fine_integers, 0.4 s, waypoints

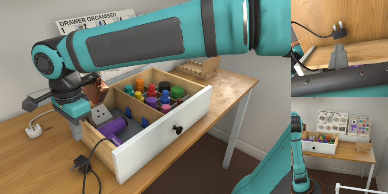R 310 365 136, -3 4 -100, 84 54 0, 0. Base. Camera -120 281 500, 82 -22 -53, -29 -96 -4
31011,36476,13598,-14866,-27111,-332,0,0,0,0

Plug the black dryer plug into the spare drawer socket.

30680,36981,12258,-15169,-28574,608,4443,0,2,0
